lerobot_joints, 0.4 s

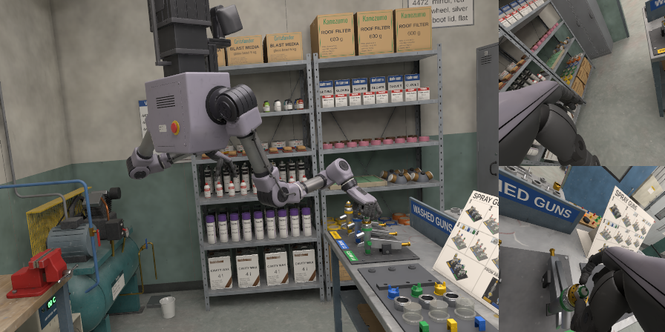R joints 20 -3 76 -37 -88 75, 527 -346 141, -2 3 -100, 24 -97 -3, 13, tips 15 27 108, 23 65 109, 5 45 62, -12 43 56, -28 40 51. L joints -15 48 137 28 -76 34, 401 362 283, 0 0 -100, -100 0 0, 96, tips 15 12 123, 26 -105 124, 5 -106 125, -16 -106 122, -40 -102 103. Torso joints 654. Base. Camera -763 -1224 583, 63 76 -13, 76 -65 -8
{"right_j1.pos": 19.5, "right_j2.pos": -2.7, "right_j3.pos": 76.4, "right_j4.pos": -36.8, "right_j5.pos": -87.8, "right_j6.pos": 75.4, "right_grip.pos": 13, "right_thumb_x.pos": 14.8, "right_thumb_y.pos": 27.2, "right_thumb_z.pos": 107.6, "right_index_x.pos": 22.6, "right_index_y.pos": 65.3, "right_index_z.pos": 109.2, "right_middle_x.pos": 5.0, "right_middle_y.pos": 44.8, "right_middle_z.pos": 62.5, "right_ring_x.pos": -11.8, "right_ring_y.pos": 42.9, "right_ring_z.pos": 55.5, "right_little_x.pos": -27.7, "right_little_y.pos": 40.0, "right_little_z.pos": 51.1, "left_j1.pos": -15.4, "left_j2.pos": 47.7, "left_j3.pos": 137.1, "left_j4.pos": 27.8, "left_j5.pos": -76.2, "left_j6.pos": 33.9, "left_grip.pos": 100, "left_thumb_x.pos": 15.0, "left_thumb_y.pos": 12.0, "left_thumb_z.pos": 123.1, "left_index_x.pos": 25.9, "left_index_y.pos": -105.4, "left_index_z.pos": 124.4, "left_middle_x.pos": 5.0, "left_middle_y.pos": -106.2, "left_middle_z.pos": 125.3, "left_ring_x.pos": -16.1, "left_ring_y.pos": -106.3, "left_ring_z.pos": 121.7, "left_little_x.pos": -39.7, "left_little_y.pos": -102.0, "left_little_z.pos": 103.2, "t1.pos": 654.1, "forward.pos": 0.0, "left.pos": 0.0, "turn_left.pos": 0.0}

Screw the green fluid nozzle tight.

{"right_j1.pos": 10.3, "right_j2.pos": 4.7, "right_j3.pos": 92.0, "right_j4.pos": -12.9, "right_j5.pos": -71.2, "right_j6.pos": 30.4, "right_grip.pos": 14, "right_thumb_x.pos": 15.8, "right_thumb_y.pos": 27.1, "right_thumb_z.pos": 108.6, "right_index_x.pos": 22.4, "right_index_y.pos": 65.5, "right_index_z.pos": 109.3, "right_middle_x.pos": 5.0, "right_middle_y.pos": 43.7, "right_middle_z.pos": 72.4, "right_ring_x.pos": -11.6, "right_ring_y.pos": 40.9, "right_ring_z.pos": 64.5, "right_little_x.pos": -27.3, "right_little_y.pos": 37.9, "right_little_z.pos": 58.8, "left_j1.pos": -15.4, "left_j2.pos": 47.6, "left_j3.pos": 137.1, "left_j4.pos": 27.6, "left_j5.pos": -76.3, "left_j6.pos": 33.8, "left_grip.pos": 100, "left_thumb_x.pos": 15.0, "left_thumb_y.pos": 12.0, "left_thumb_z.pos": 123.1, "left_index_x.pos": 25.9, "left_index_y.pos": -105.4, "left_index_z.pos": 124.4, "left_middle_x.pos": 5.0, "left_middle_y.pos": -106.2, "left_middle_z.pos": 125.3, "left_ring_x.pos": -16.1, "left_ring_y.pos": -106.3, "left_ring_z.pos": 121.7, "left_little_x.pos": -39.7, "left_little_y.pos": -102.0, "left_little_z.pos": 103.2, "t1.pos": 654.1, "forward.pos": 0.0, "left.pos": 0.0, "turn_left.pos": 0.0}
